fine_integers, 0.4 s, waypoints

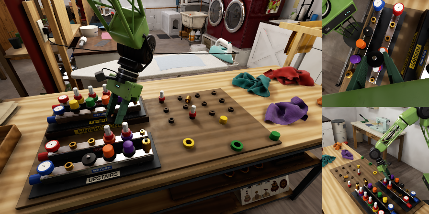R 613 148 1013, -48 20 -85, 38 93 0, 39. Base. Camera 272 -137 1367, 76 27 -59, 33 -94 0
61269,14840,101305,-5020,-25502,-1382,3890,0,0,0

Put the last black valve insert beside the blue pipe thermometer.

50104,20786,101808,-5246,-24124,-1834,2953,3,4,0
